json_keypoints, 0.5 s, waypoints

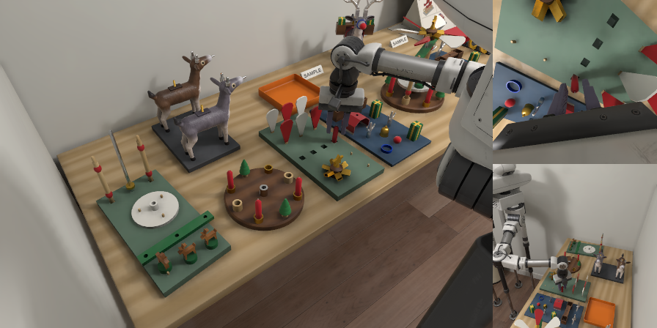R 731 -111 61, 0 0 -100, 51 86 0, 28. Base. Camera 43 370 679, 71 -22 -67, -33 -94 -4
{"arm": {"points": [731.9, -111.3, 181.3, 719.2, -132.0, 61.4, 743.6, -90.3, 61.3]}, "base": [0.0, 0.0, 0.000]}

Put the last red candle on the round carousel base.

{"arm": {"points": [731.6, -111.2, 176.8, 726.1, -119.7, 56.8, 736.4, -102.2, 56.8]}, "base": [0.0, 0.1, 0.000]}
